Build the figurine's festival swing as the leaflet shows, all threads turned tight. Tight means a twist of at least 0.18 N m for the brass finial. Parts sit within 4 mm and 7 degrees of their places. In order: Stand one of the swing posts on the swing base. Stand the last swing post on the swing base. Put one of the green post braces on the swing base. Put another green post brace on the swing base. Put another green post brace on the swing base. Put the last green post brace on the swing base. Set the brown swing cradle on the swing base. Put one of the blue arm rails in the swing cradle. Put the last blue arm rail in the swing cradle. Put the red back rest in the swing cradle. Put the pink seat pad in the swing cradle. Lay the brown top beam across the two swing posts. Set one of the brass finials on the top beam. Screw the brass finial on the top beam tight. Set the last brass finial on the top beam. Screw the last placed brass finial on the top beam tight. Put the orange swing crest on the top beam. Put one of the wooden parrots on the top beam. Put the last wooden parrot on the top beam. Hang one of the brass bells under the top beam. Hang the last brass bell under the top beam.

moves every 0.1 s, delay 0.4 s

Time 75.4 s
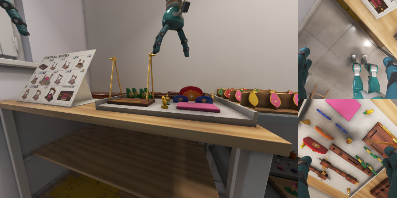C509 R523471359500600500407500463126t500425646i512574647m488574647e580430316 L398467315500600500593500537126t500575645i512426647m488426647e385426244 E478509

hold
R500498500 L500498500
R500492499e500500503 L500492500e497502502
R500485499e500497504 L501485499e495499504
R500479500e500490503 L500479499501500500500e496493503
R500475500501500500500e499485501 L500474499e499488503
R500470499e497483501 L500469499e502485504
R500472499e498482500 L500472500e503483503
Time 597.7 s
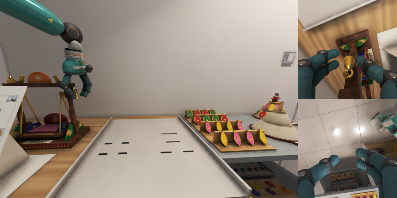C511 R615492198500600500400500509029t500476645i512523646m488523647e566415144 L421519360491599510466506406029t500524645i512477646m488477646e382441296 E546511

L526482498
L518488498
L510493499
hold
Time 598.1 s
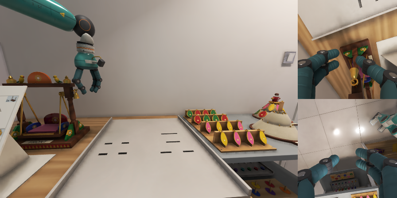C511 R615492198500600500400500509029t500476645i512523646m488523647e566415144 L434512359490599510466506406029t500524645i512477646m488477646e385444302 E546511

hold
hold
hold
hold
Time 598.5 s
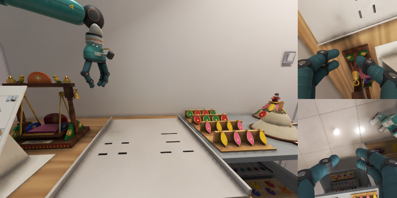C511 R615492198500600500400500509029t500476645i512523646m488523647e566415144 L443506358490599510465506406029t500524645i512477646m488477646e388446307 E546511

hold
hold
hold
hold
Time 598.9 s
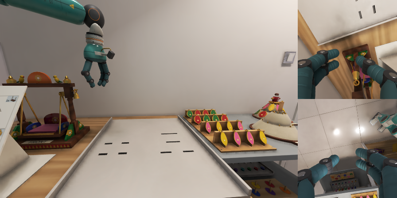C511 R615492198500600500400500509029t500476645i512523646m488523647e566415144 L443506358491599510466506406029t500524645i512477646m488477646e388446307 E546511

hold
hold
hold
hold
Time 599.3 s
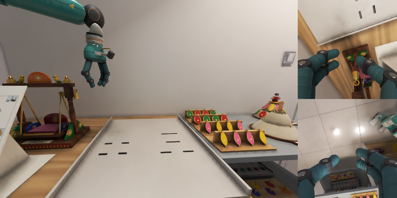C511 R615492198500600500400500509029t500476645i512523646m488523647e566415144 L443506358491599510466506406029t500524645i512477646m488477646e388446307 E546511

done
